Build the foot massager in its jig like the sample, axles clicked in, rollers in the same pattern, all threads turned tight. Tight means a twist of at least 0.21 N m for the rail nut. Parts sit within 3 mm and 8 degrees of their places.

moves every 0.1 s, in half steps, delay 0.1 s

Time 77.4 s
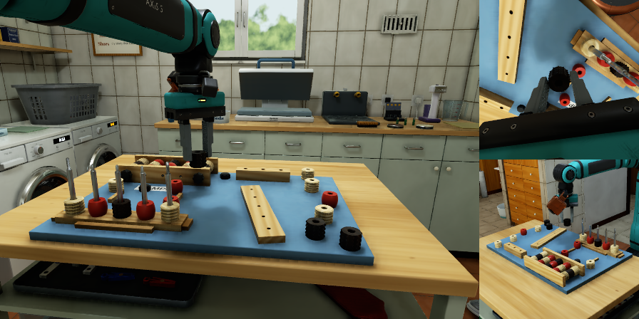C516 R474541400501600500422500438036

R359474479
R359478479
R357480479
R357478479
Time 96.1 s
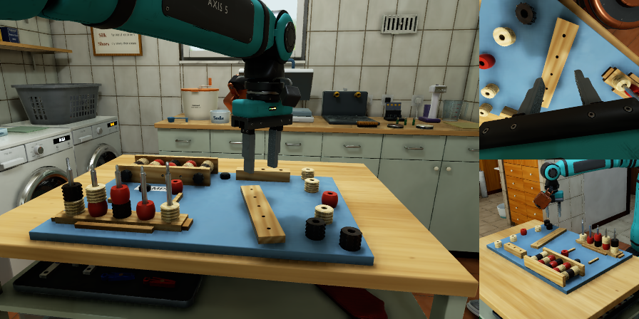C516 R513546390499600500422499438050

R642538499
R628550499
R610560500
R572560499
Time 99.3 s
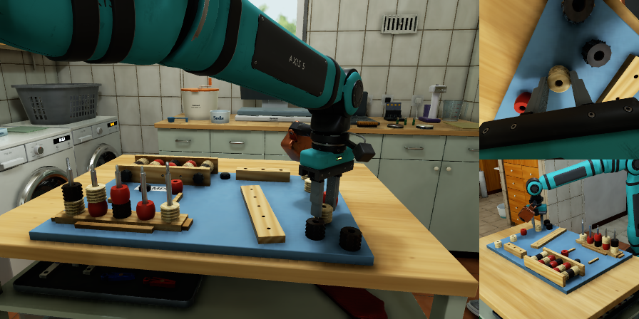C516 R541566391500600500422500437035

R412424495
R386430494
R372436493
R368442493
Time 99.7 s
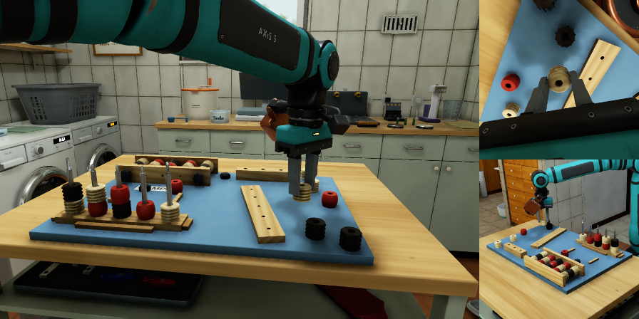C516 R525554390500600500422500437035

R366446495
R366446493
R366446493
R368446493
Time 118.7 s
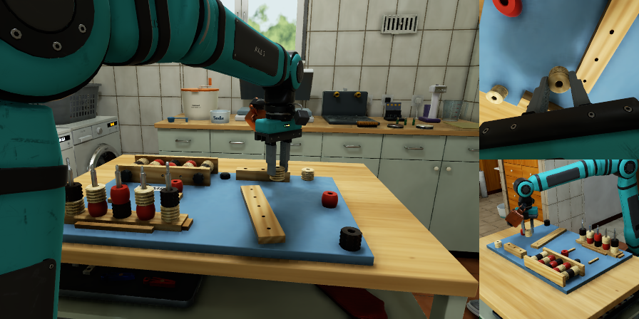C516 R520558425501600500422500437031

R363464457
R363464455
R363464455
R365464455
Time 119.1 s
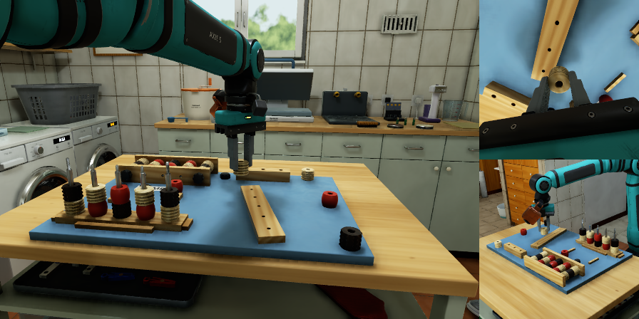C516 R495552417501600500422500437031

R365464455
R365464455
R363464455
R363464457
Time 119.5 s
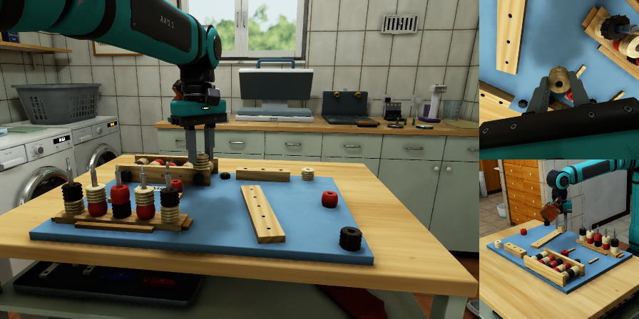C516 R476547411501600500422501437031

R365464457
R365464457
R365464457
R365464457
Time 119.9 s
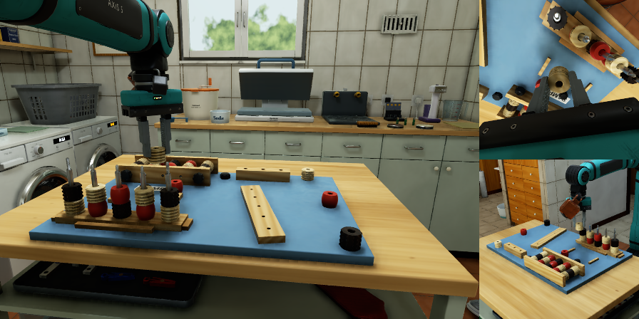C516 R454542404501600500422501437031

R365464455
R365466457
R365466457
R381476462
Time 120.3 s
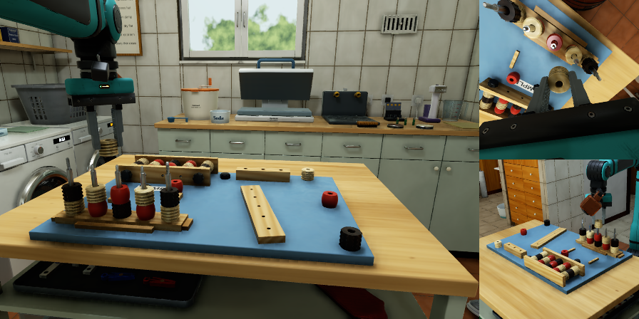C516 R432536397501600500422501437031

R409490471
R443500480
R470502491
R488500496
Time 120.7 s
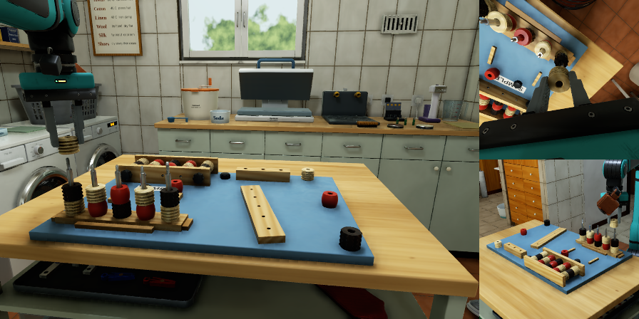C516 R418535393501600500422500437031

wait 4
R502498498
R504498498
hold
hold
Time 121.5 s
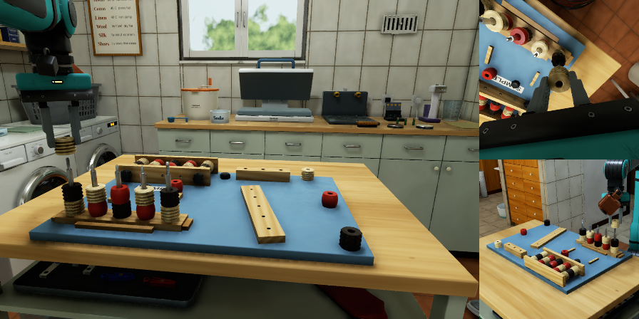C516 R417535392500600500422500437031

hold
hold
R502510496
R502524496
R502534496
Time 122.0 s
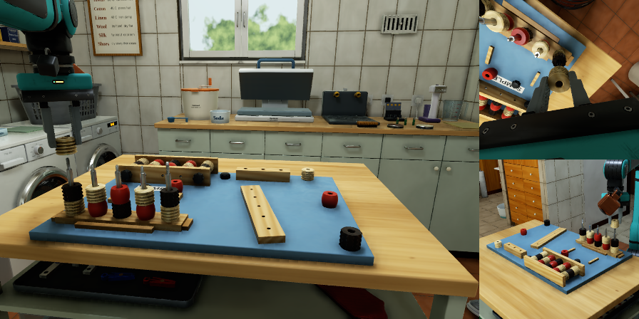C516 R417535392500600500422500437031

R502540498
R500544498
R500550496
R500550498
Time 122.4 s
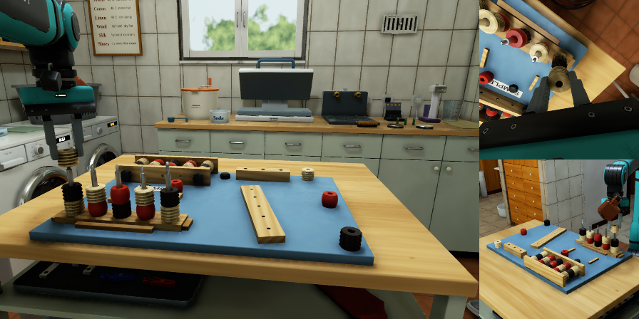C516 R418542392500600500422500437031

R502550498
R500534498
hold
hold
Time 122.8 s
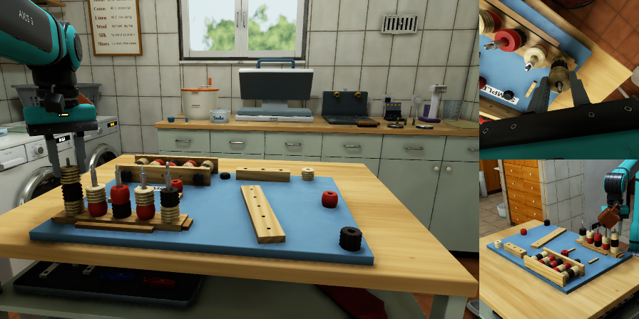C516 R417550392500600500422500437031

hold
R502498498500500500519
hold
hold
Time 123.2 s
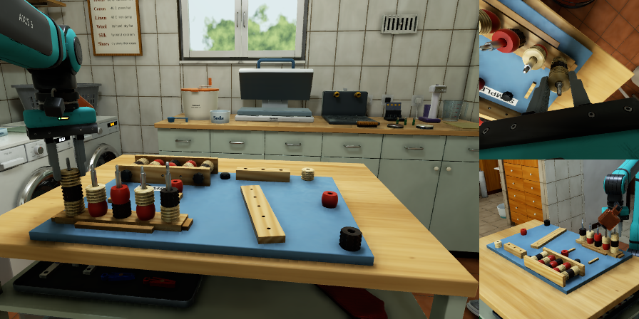C516 R417551392500600500422500437042

hold
R500492498
R500468498
R502440500
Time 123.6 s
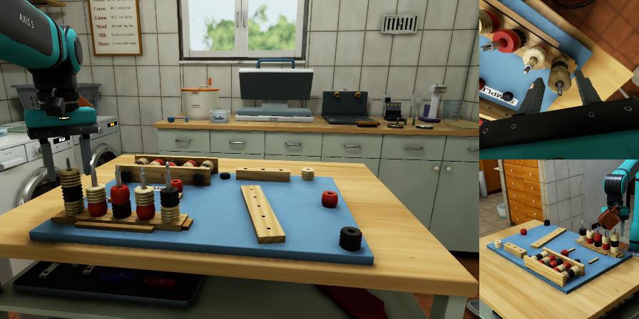C516 R418550392500600500422500437050

R518414513502504500500
R537410529500508500500
R562442552500510500500
R584486571500512500500
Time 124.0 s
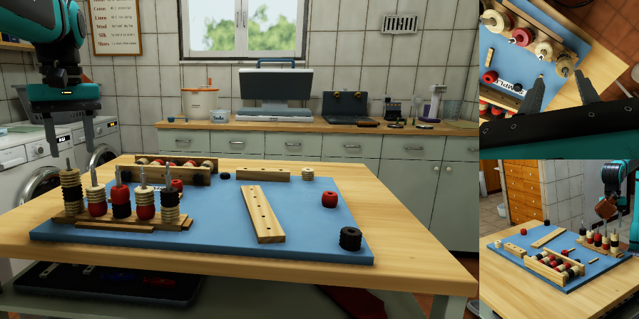C516 R421538395500600500421500439050

R595526579500512500500
R601546584500514500500
R601556582500514498500
R601558582500514498500
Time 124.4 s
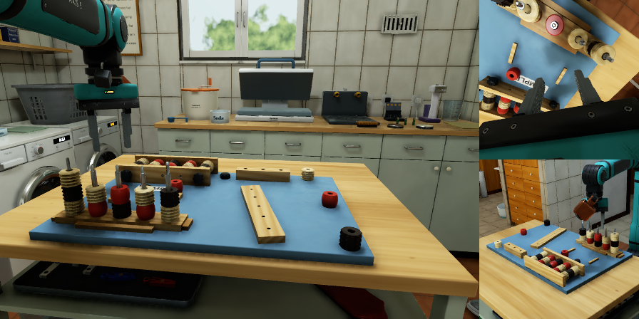C516 R436541408499600500416499445050

R599560582500514498500
R599562582500514500500
R591564575502512500500
R580564565502510498500
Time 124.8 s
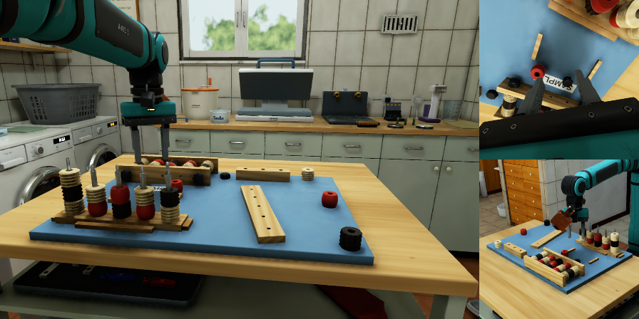C516 R454552423499600499412499453050

R554558544
R529548523
hold
R502512498
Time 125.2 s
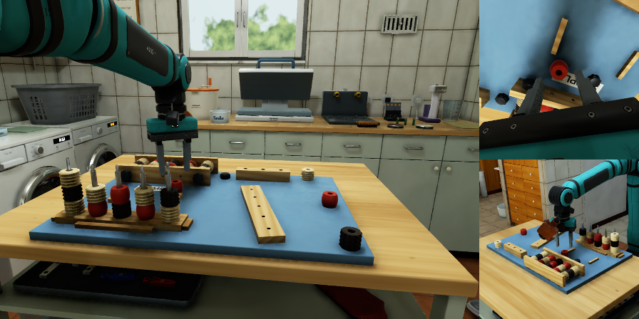C516 R461560429500600500411500455050

hold
hold
hold
hold
R500514500
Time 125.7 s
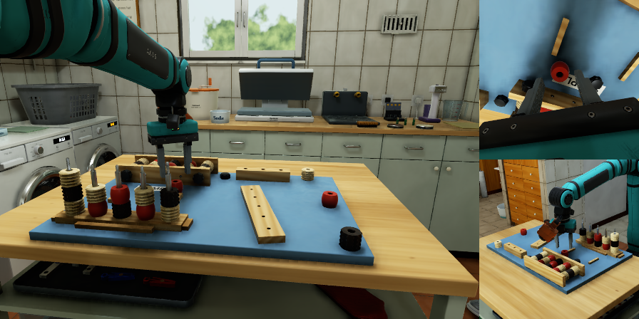C516 R461561429500600500411500455050

R498530500
R498542500
R498540498
R500526498
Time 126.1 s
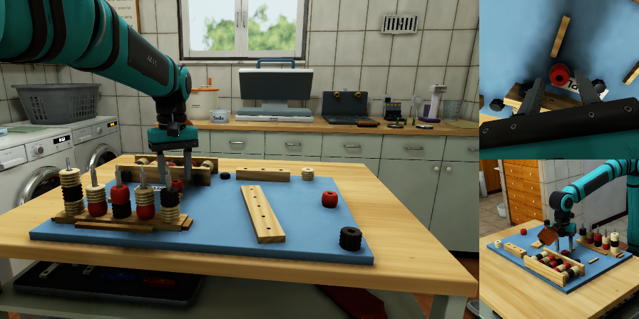C516 R460567429501600500411500455050

hold
R500502498
hold
hold
hold
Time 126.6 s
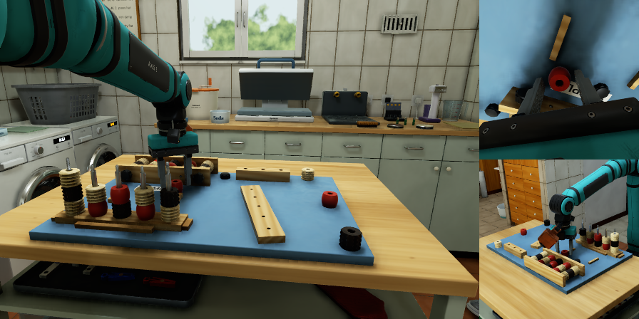C516 R460569429500600500411500455050

R500498498500500500460
R500498498500500500460
R500498498500500500460
R500498500500500500490
R496486494500500500490
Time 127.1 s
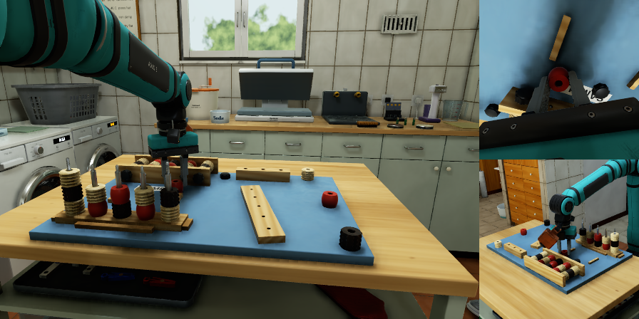C516 R461569429500600500411500455031

R489466486500500502490
R475442467500498502500
R460424447500494500500
R444418430500490500500
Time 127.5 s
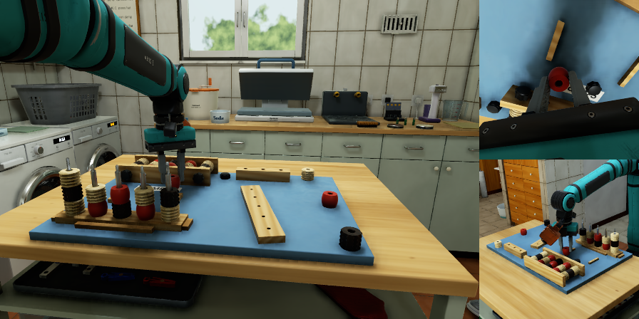C516 R458564427500600500411500455031

R437418418500486500500
R433420414500484500500
R433422414500484500500
R431422414500484500500
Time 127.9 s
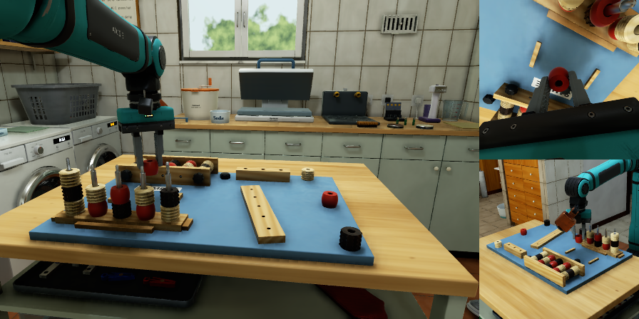C516 R448551414500600500415501448031

R431422414500486502500
R431426414500486502500
R431436412498488502500
R441460422498490500500
